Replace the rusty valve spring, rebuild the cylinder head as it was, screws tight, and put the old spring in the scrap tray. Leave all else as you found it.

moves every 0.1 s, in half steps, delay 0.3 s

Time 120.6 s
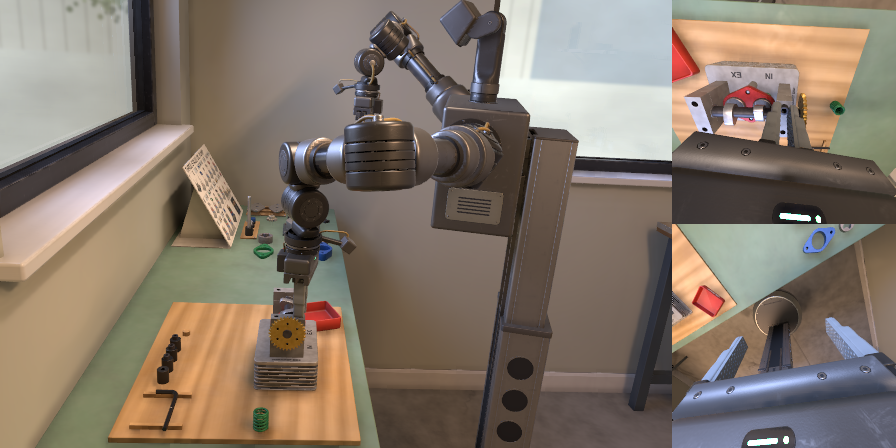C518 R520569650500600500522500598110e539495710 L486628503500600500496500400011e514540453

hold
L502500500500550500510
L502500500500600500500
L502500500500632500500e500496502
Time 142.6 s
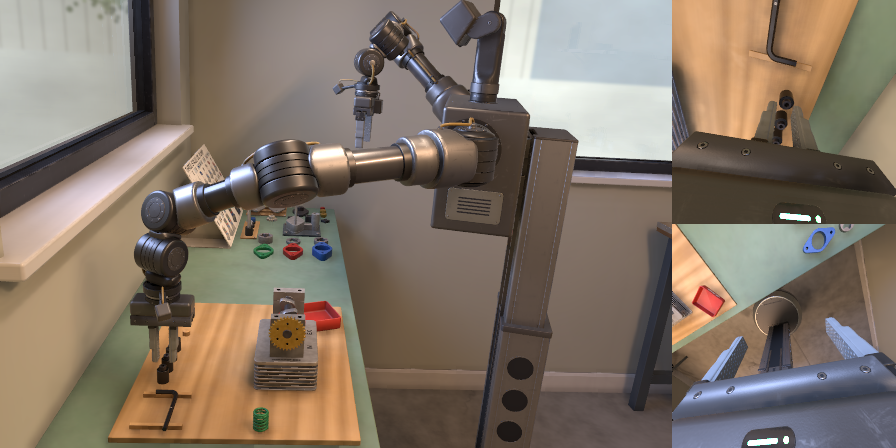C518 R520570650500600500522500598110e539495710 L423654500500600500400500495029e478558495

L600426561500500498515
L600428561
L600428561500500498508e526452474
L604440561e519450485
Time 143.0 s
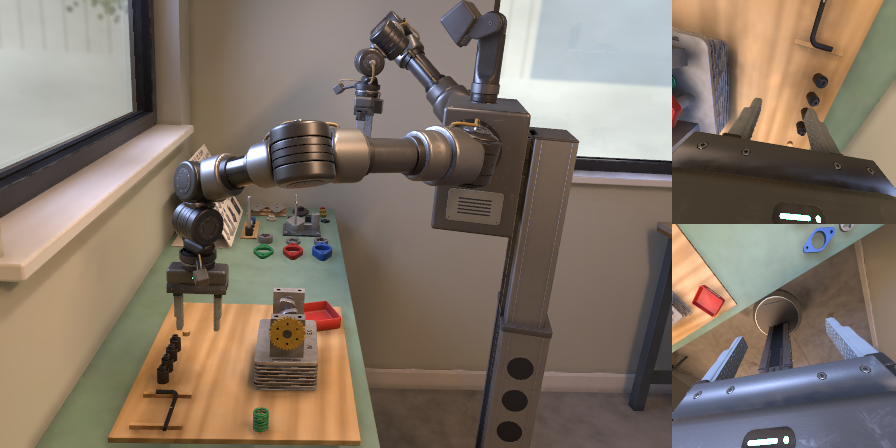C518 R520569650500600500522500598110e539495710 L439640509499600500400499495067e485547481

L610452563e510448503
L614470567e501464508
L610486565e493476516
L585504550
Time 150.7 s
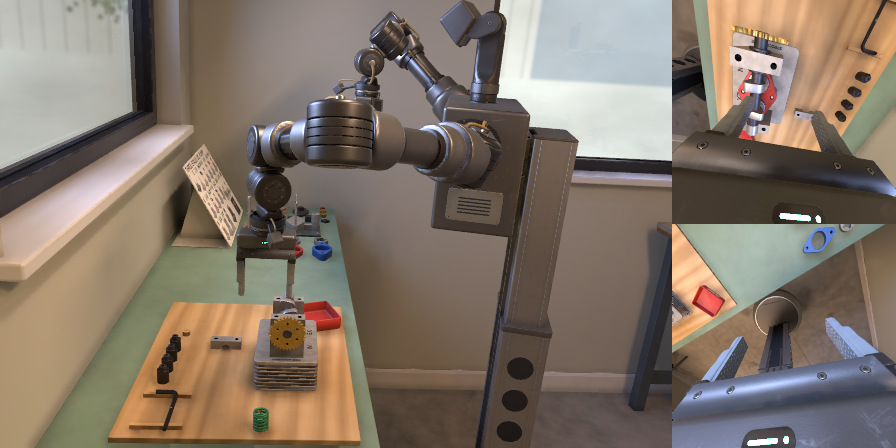C518 R520569650500600500522500598110e539495710 L471624512499600500400499496083e502536463

L502516496
hold
hold
hold
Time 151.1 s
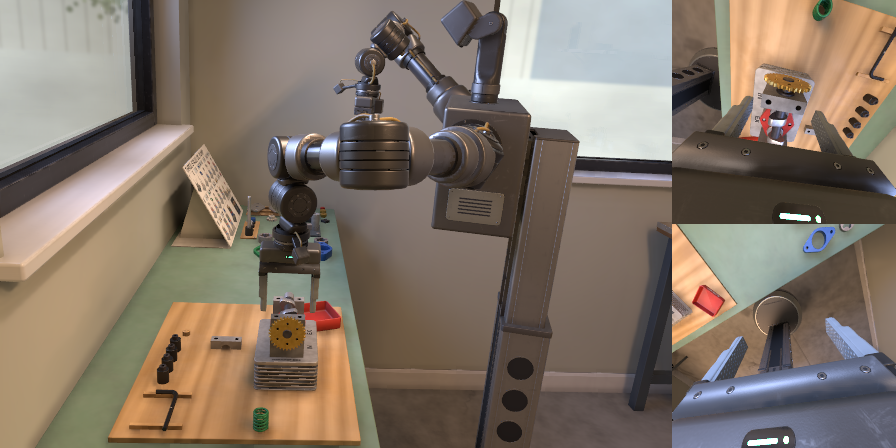C518 R520569650500600500522500598110e539495710 L481627503500600500400500496083e512540455

hold
hold
hold
hold
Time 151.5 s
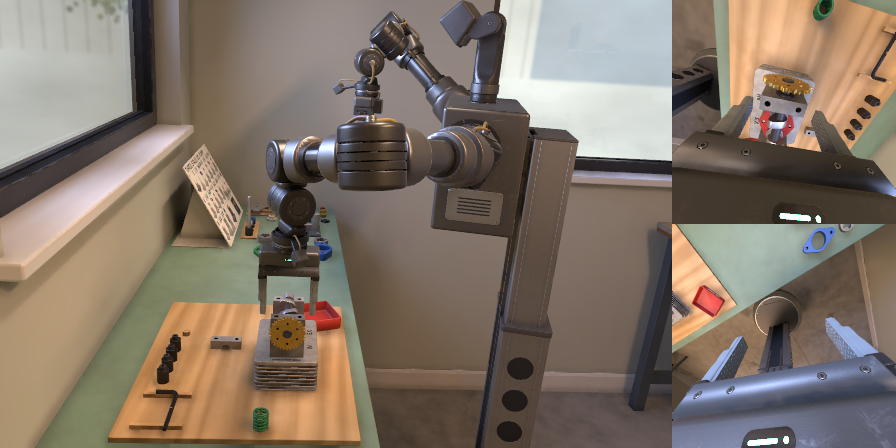C518 R520569650500600500522500598110e539495710 L481628503500600500400500496083e512541455

hold
hold
Re494494502 L502506500e496494502
L502514500500498500500
L500520500
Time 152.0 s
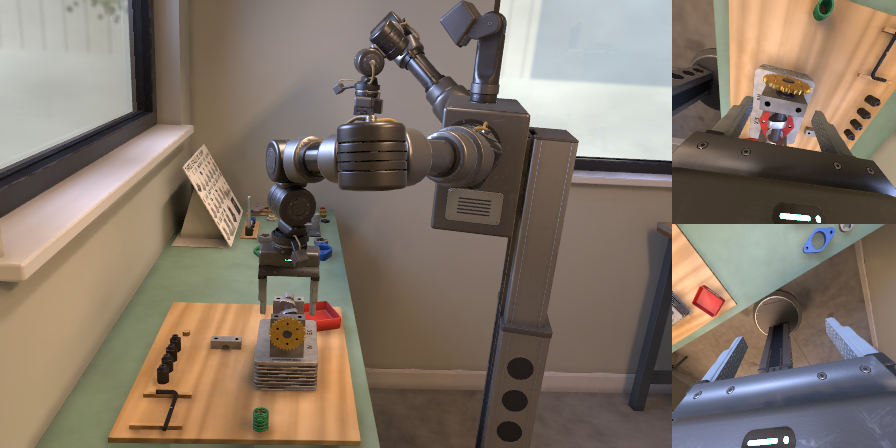C518 R520569650500600500522500598110e539495710 L481628503500600500400500496083e512541455

L500522500
L500518502
L502516500
L500510500
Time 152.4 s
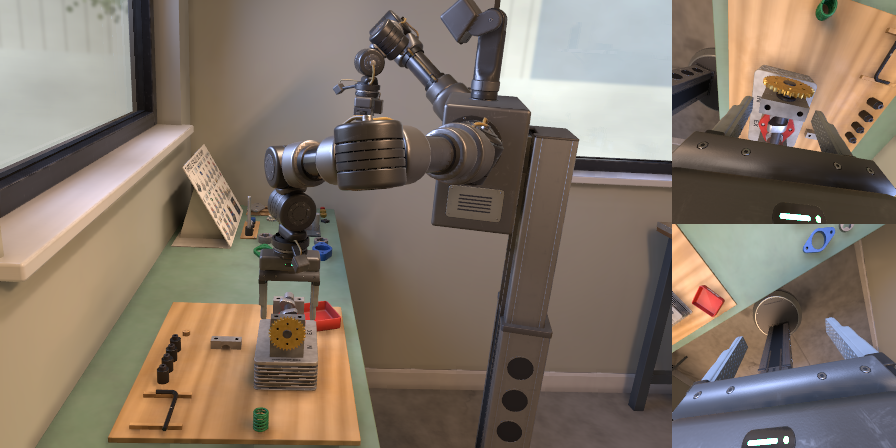C518 R520570650500600500522500598110e538494710 L481631503500600500400500495083e511540455

L500504500
hold
hold
L500500500
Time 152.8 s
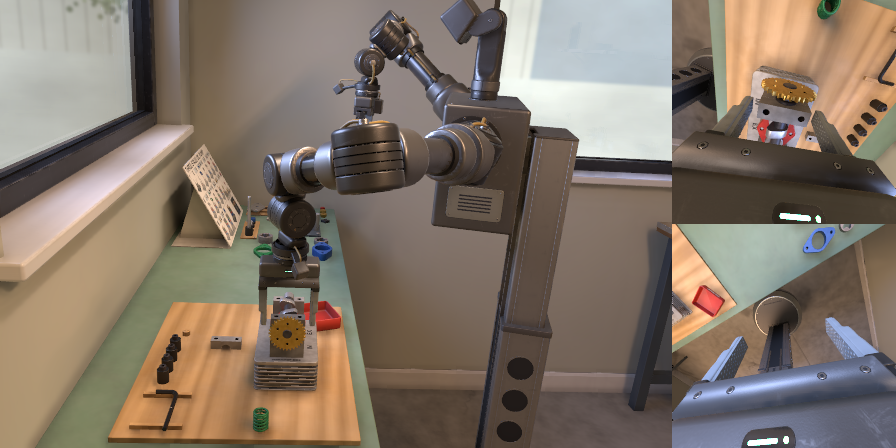C518 R520569650500600500522500598110e538494710 L481633503500600500400500495083e510542456

L500500500500500500471
hold
hold
hold
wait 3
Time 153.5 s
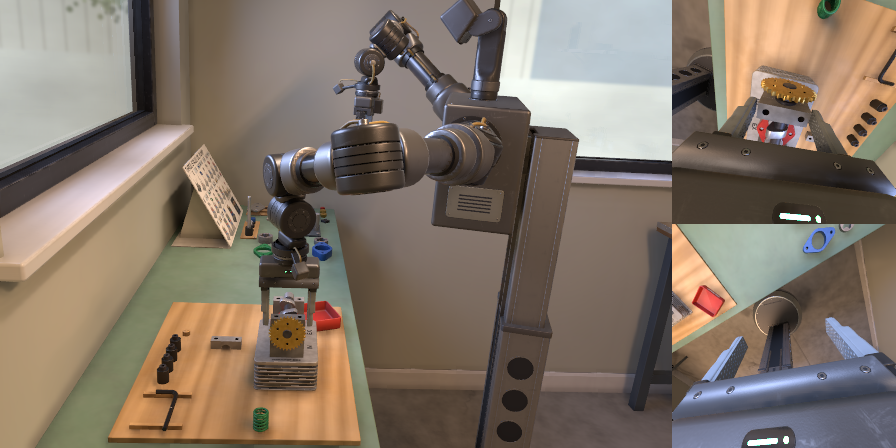C518 R520569650500600500522500598110e538494710 L481634503500600500400500495066e510542456

hold
L500494500
L500488500
L500482502
L498474502
L490452499
L474434496
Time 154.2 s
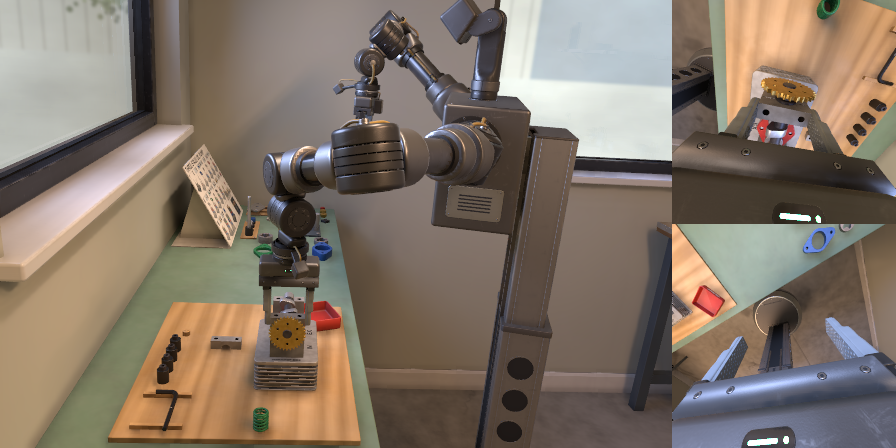C518 R520569650500600500522500598110e538494710 L481633503500600500400500495066e510542455

L431444489
L395476485e458476537
L383524484e443490548
L397566485e445514545
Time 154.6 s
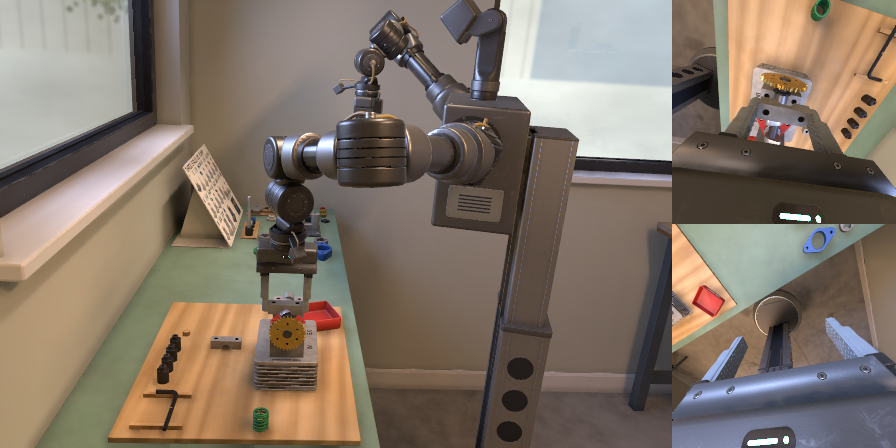C518 R520569650500600500522500598110e538494710 L479624503500600500400500495066e511539455

L425606487e447538543
L446626491e454558537
L460634491e462578530
Re500502500 L466634494e468582532
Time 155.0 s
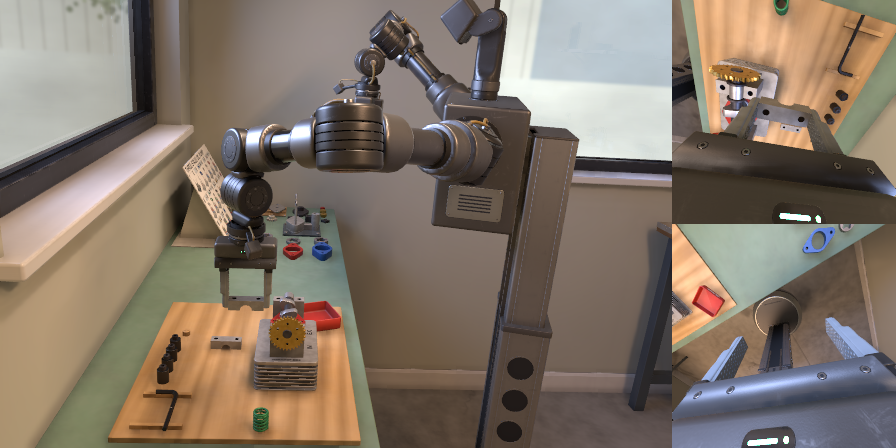C518 R520570650500600500522500598110e538494710 L459626500501600500400501495066e502537463

L476616494e476568531
L484588497e482548525
L494558498e487532517
L500534500500500502500
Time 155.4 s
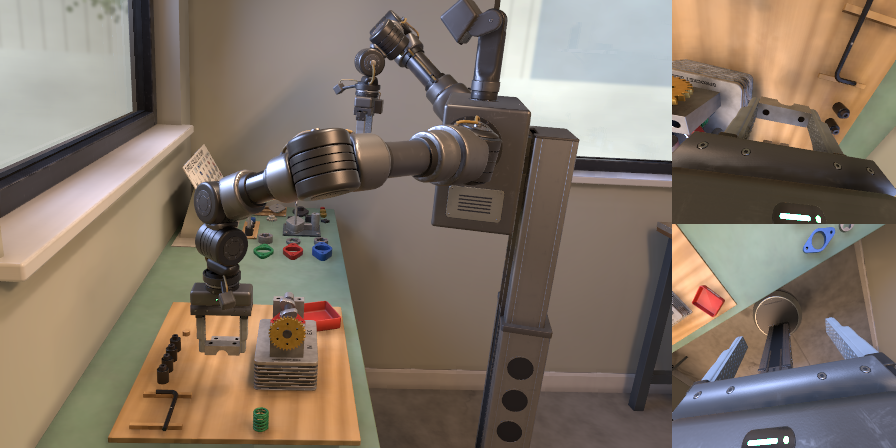C518 R520569650500600500522500598110e538494710 L450651498501600500400501495066e493550470

L502518500
L502512500
hold
hold
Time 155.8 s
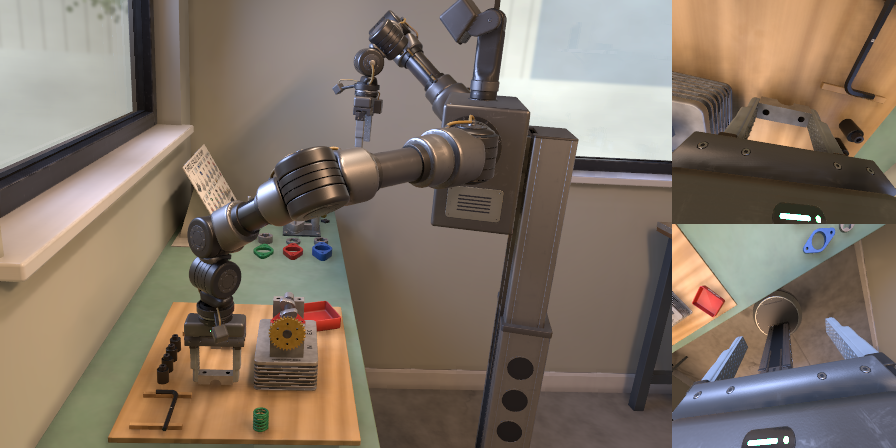C518 R520569650500600500522500598110e538494710 L447664498500600500400500495066e490557474

hold
hold
L500500500500500500517
hold
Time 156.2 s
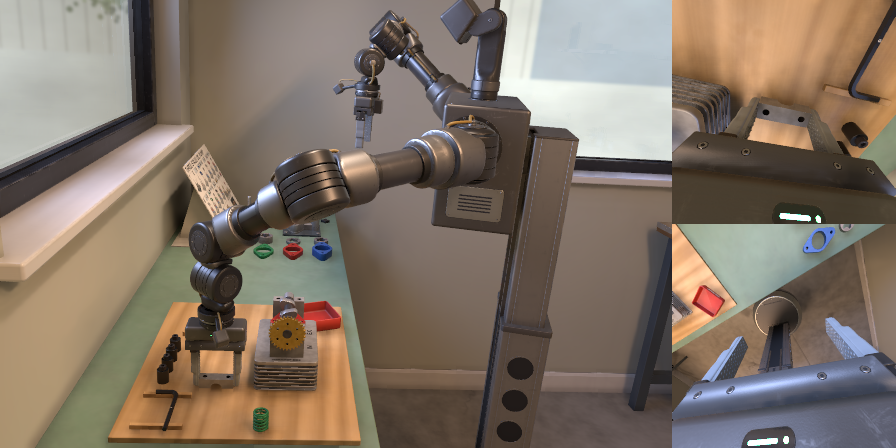C518 R520569650500600500522500598110e538494710 L447665498500600500400500495066e490558475

hold
hold
hold
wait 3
L502498500
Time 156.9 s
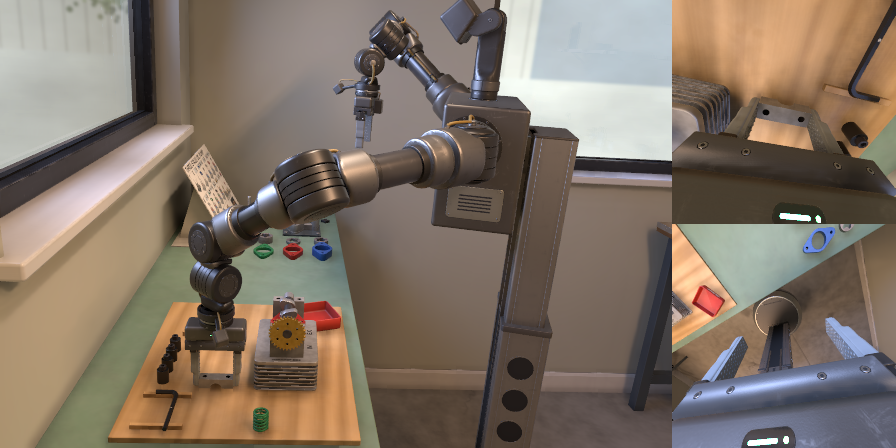C518 R520569650500600500522500598110e538494710 L447665498500600500400500495068e490558475

L502492500
L500486500
L500476502
L500466502
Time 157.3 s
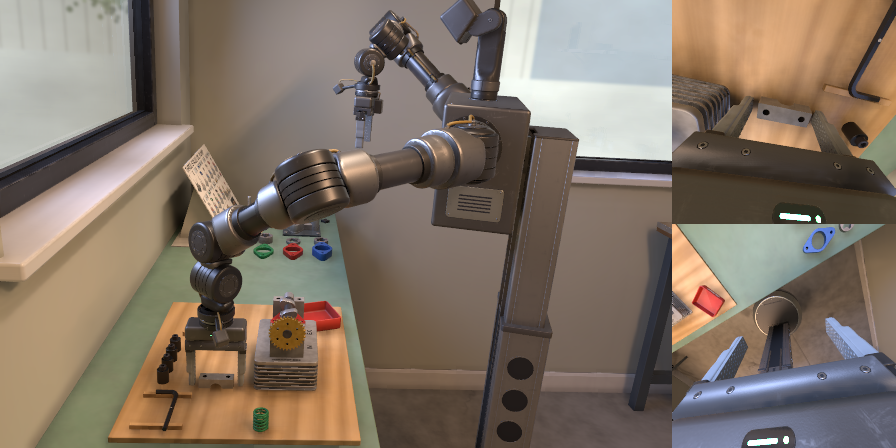C518 R520569650500600500522500598110e538494710 L448665498500600500400500495083e490558475

L500440500
L500414500
L502390500
L502378500
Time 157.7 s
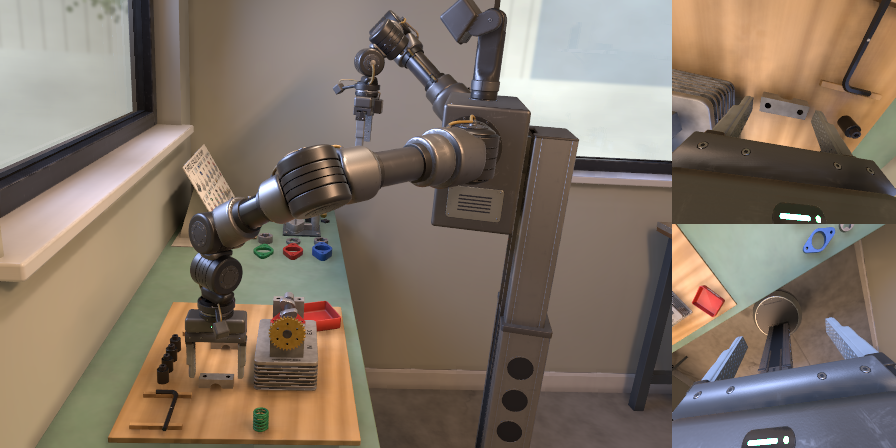C518 R520569650500600500522500598110e538494710 L447660498500600500400500495083e491556474

L500372500e519432485
L500374500
L500388500
L500412500e510444503
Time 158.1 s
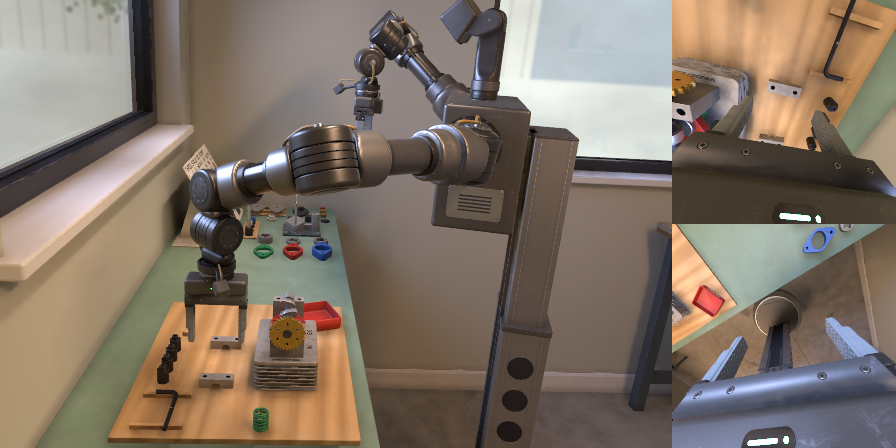C518 R520569650500600500522500598110e538494710 L447639498500600500400500495083e495546469

L502448500
hold
hold
hold
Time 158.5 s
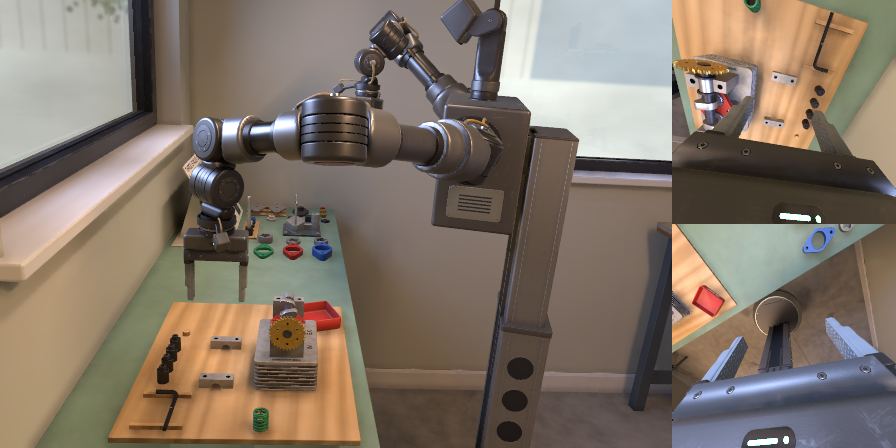C518 R520569650500600500522500598110e538494710 L447619498500600500400500495083e498535468

L498500500
hold
B500500503
B500500511
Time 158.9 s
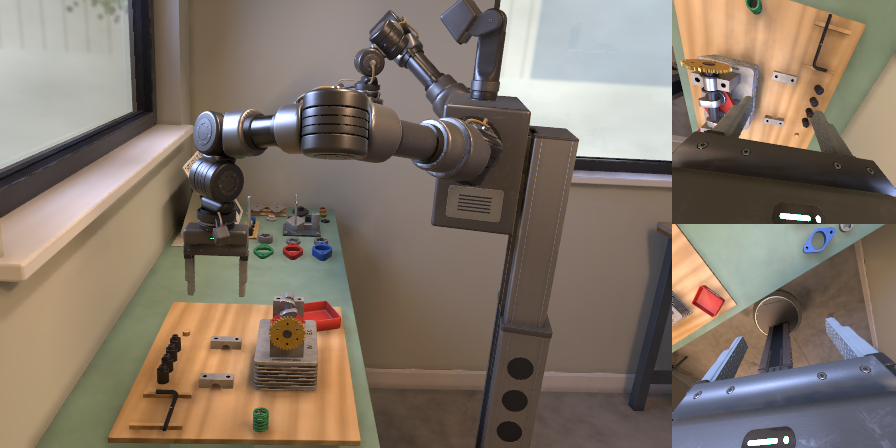C518 R520569650500600500522500598110e538494710 L448618498500600500400500495083e498532468

B500500524
L502502496 B500500537
L502502494 B500500549
R500500494 B500500558
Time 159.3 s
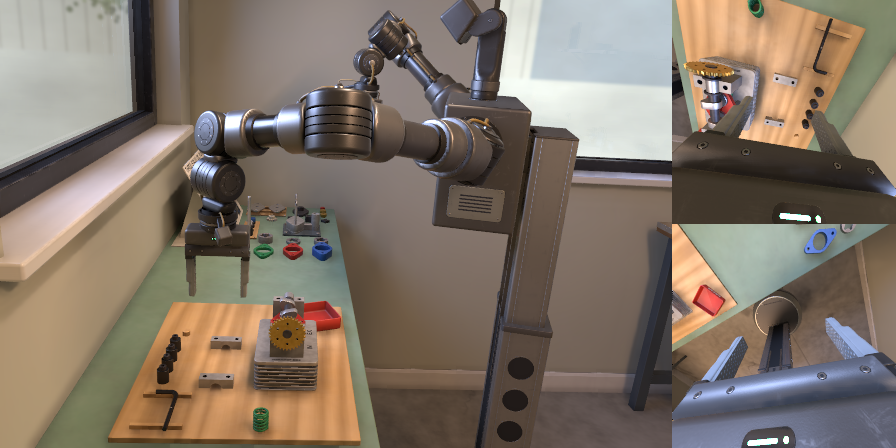C518 R519570649500600500520500598110e537494709 L449617496500600500400500493083e499532467

R500500496 L502500496 B500500567
B500500573
B500500579
L502498500 B500500582
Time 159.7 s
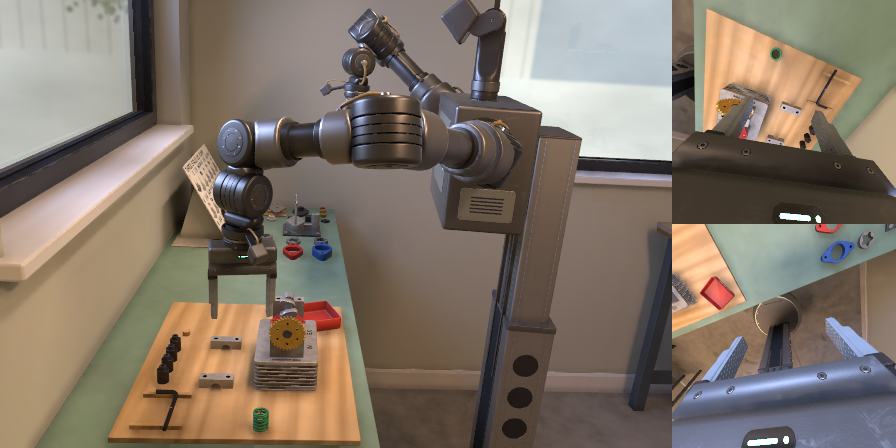C518 R511570636500600500506500600110e522494701 L465618474500600500402500478083e516532455

B500500581
B500500579
B500500576
B500500570
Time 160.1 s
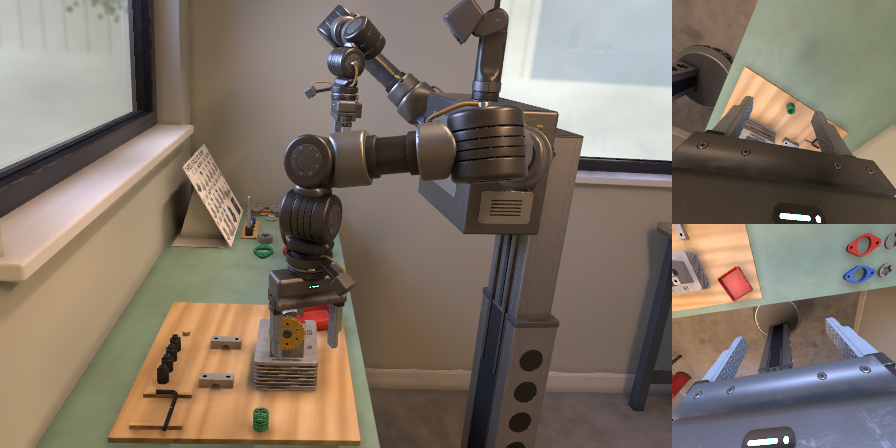C518 R503570616500600500483500599110e500494681 L495618448500600500410500457083e548532441

B500500561
B500500552
L498500502 B500500542
B500500529
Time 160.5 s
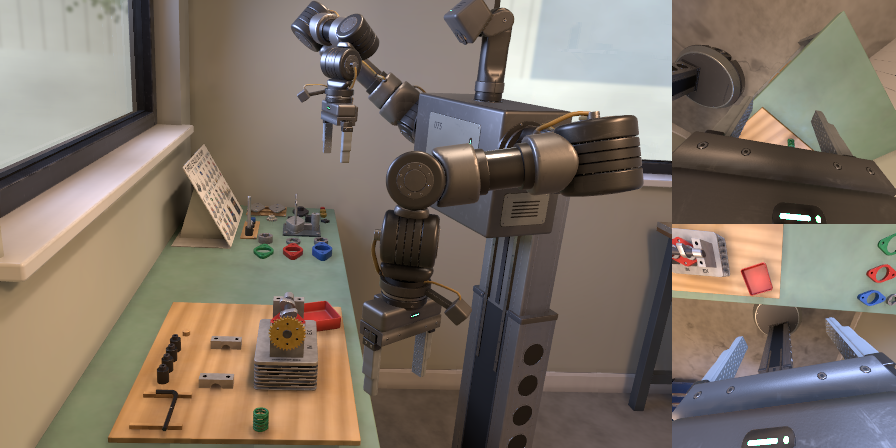C518 R501570595500600500463500593110e483494658 L528618429500600500421500439083e582532434

L496498502 B500500517
R498500504 L494498504
L496498504
hold
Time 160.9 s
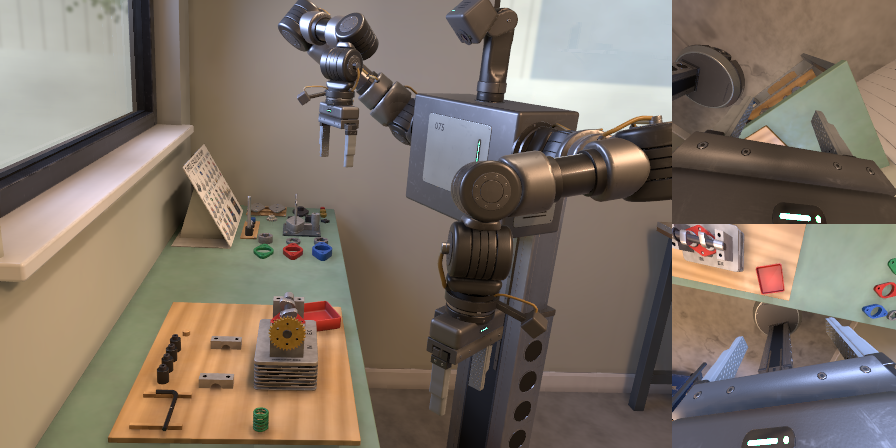C518 R501569585500600500453500588110e475494643 L546618423500600500428500431083e602532433

R500500502
hold
hold
hold
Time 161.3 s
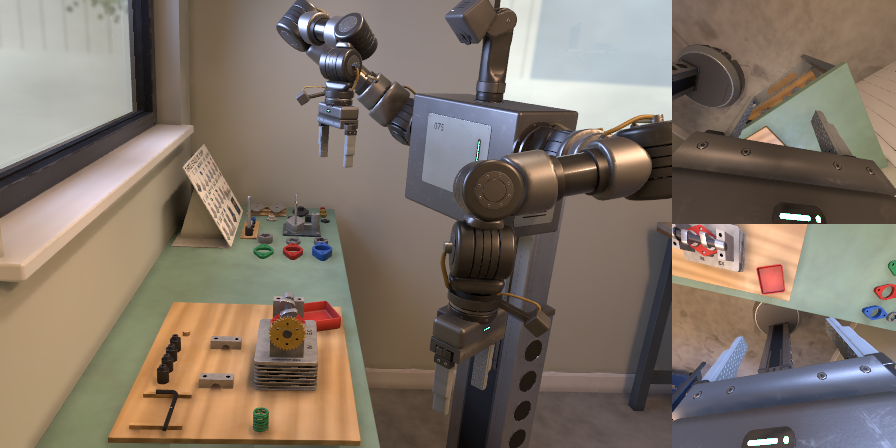C518 R500570585500600500452500588110e475494642 L546617423500600500428500430083e603532433

hold
R492522473500522500492e502496474
R484546445500548500482e507492446
R475566416500568500500e509494418
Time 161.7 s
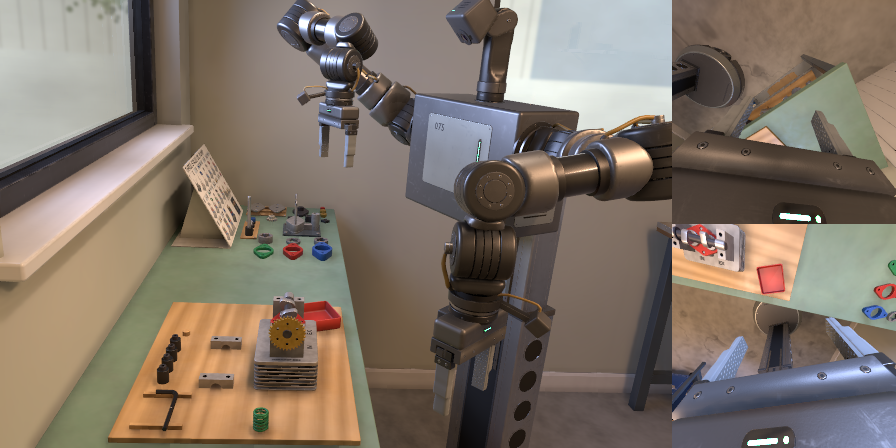C518 R501570585500600500453500588110e475494642 L546618423500600500428500430083e603532433

R470574402500578500478e500514404
R469578398500582500500
R467582398500584500489
R466582400498584502500
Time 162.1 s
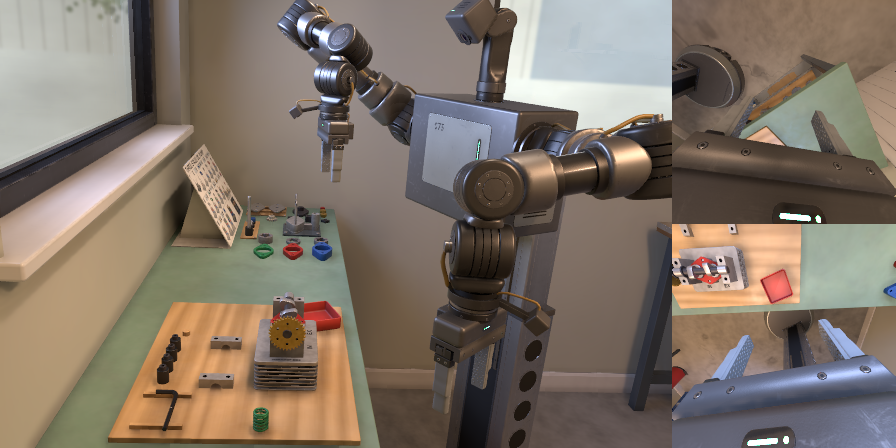C518 R497578574500600500483500598086e476493633 L546617423500600500428500430083e603532433

R466580402498586502490
R470580400498584502500
R471580398498584500489
R471582398498584502500
